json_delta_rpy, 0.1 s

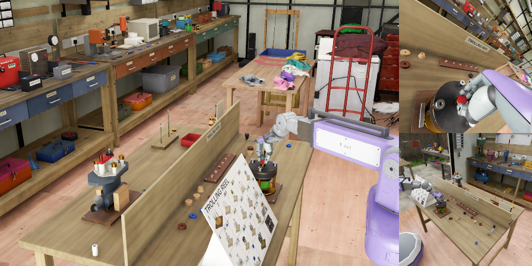R 555 -402 154, 0 0 -100, 77 -64 0, 18, tips 15 32 121, 24 64 123, 6 64 123, -8 31 75, -17 32 67. Base. Camera 216 1226 907, 33 -87 -36, -93 -36 0

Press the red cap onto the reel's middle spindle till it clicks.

{"arm": {"position": {"x": 0.2, "y": -0.2, "z": 1.4}, "grip": 0.17}}
